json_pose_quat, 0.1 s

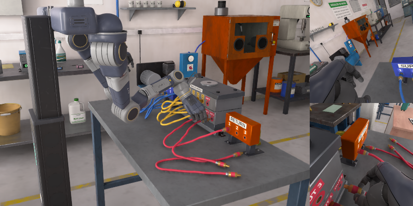R 565 -115 931, 48 9 -87, -6 -99 -14, 5, tips 16 33 124, 16 61 125, 7 45 63, -10 43 55, -22 42 51. L 448 472 1087, 42 1 -91, -72 -61 -34, 19, tips 15 -23 124, 15 -71 126, 7 -44 74, -10 -41 66, -22 -39 59. Base. Camera -255 -1199 1445, 44 84 -31, 89 -46 0
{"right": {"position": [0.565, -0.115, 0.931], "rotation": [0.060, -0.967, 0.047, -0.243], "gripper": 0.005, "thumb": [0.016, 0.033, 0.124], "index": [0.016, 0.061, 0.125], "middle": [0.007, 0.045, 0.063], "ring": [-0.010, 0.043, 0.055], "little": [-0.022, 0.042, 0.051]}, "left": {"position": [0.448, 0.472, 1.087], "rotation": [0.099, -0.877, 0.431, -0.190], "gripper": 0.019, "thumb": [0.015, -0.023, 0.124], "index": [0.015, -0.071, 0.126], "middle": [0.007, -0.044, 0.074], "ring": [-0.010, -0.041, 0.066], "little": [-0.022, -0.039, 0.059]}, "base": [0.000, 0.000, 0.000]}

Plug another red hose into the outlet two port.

{"right": {"position": [0.568, -0.115, 0.928], "rotation": [0.061, -0.967, 0.046, -0.243], "gripper": 0.000, "thumb": [0.018, 0.042, 0.121], "index": [0.017, 0.052, 0.122], "ring": [-0.010, 0.044, 0.055]}, "left": {"gripper": 0.020, "middle": [0.007, -0.044, 0.075], "little": [-0.022, -0.039, 0.060]}}
